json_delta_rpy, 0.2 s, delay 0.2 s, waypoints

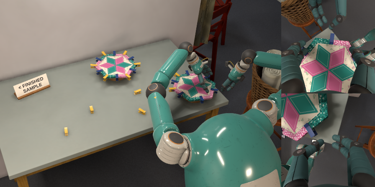R 433 -303 876, 21 22 -95, 27 -95 -16, 20, tips 0 -20 145, 12 19 146, -12 17 146. L 486 -221 909, -34 -49 -80, -78 62 -5, 114, tips 0 66 145, 12 -66 147, -12 -64 147. Base. Camera -693 833 2182, 65 -36 -67, -45 -89 5

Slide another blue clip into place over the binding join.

{"right": {"position": {"x": 44.7, "y": -22.5, "z": 0.0}, "rotation": {"roll": 0.1, "pitch": 0.5, "yaw": 18.5}, "grip": 0.17, "thumb": {"thumb_x": 0.0, "thumb_y": 0.1, "thumb_z": 0.0}, "index": {"index_x": 0.0, "index_y": 0.3, "index_z": -0.1}, "middle": {"middle_x": 0.0, "middle_y": 1.4, "middle_z": -0.1}}, "left": {"position": {"x": 10.7, "y": -5.4, "z": 0.0}, "rotation": {"roll": -0.3, "pitch": -0.2, "yaw": 11.1}, "grip": 0.91, "thumb": {"thumb_x": 0.0, "thumb_y": -0.1, "thumb_z": 0.2}, "index": {"index_x": 0.0, "index_y": 0.0, "index_z": -0.3}, "middle": {"middle_x": 0.0, "middle_y": -1.4, "middle_z": -0.6}}, "base": {"forward": 0.7, "left": 0.0, "turn_left": 0.0}}
